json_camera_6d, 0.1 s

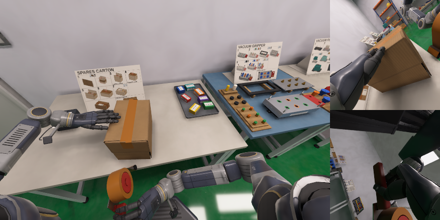R -145 356 371, -97 25 -7, 5 -10 -99, 7, tips 37 36 122, 18 63 125, 4 53 121, -12 58 120, -27 59 109. L -309 99 596, 37 53 76, -89 43 13, 30, tips 55 -104 74, 27 -144 97, 4 -153 102, -18 -145 98, -40 -123 85. Base. Head -3 47. Camera 1409, 0 -68 -73
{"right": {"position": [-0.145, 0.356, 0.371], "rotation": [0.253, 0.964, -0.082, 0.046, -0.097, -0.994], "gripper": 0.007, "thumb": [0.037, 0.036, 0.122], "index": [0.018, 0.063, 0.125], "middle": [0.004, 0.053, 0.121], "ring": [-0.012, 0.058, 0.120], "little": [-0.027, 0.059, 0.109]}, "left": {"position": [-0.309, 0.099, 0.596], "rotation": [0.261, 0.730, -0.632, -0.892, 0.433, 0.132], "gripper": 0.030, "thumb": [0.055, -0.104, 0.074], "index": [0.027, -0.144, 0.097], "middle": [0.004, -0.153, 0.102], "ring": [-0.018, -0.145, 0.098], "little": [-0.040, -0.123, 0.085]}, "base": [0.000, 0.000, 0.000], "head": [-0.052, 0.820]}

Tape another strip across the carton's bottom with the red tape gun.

{"right": {"position": [-0.145, 0.331, 0.330], "rotation": [0.253, 0.954, -0.159, 0.045, -0.176, -0.983], "gripper": 0.000, "thumb": [0.013, 0.062, 0.112], "index": [0.020, 0.047, 0.119], "middle": [0.004, 0.054, 0.122], "ring": [-0.012, 0.058, 0.120], "little": [-0.027, 0.059, 0.109]}, "left": {"position": [-0.311, 0.105, 0.602], "rotation": [0.261, 0.726, -0.636, -0.908, 0.408, 0.093], "gripper": 0.014, "thumb": [0.056, -0.104, 0.074], "index": [0.026, -0.138, 0.103], "middle": [0.005, -0.139, 0.116], "ring": [-0.017, -0.141, 0.102], "little": [-0.040, -0.123, 0.085]}, "base": [0.000, 0.000, 0.000], "head": [-0.053, 0.819]}
